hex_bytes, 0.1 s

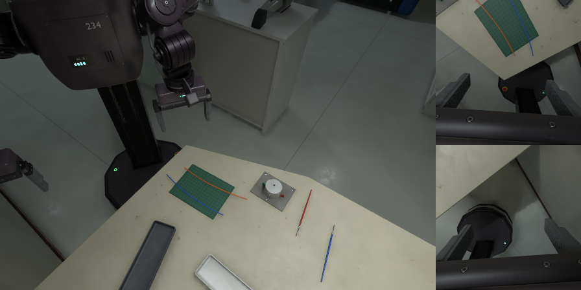R -455 513 267, 0 100 0, -92 0 -40, 105. L -88 487 470, 0 100 0, -95 0 -32, 110. Base. Camera 1510, 0 78 62, 100 0 0

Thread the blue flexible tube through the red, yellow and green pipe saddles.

8027C78017FF80171669D8277F68058007FE7C55D1800800800
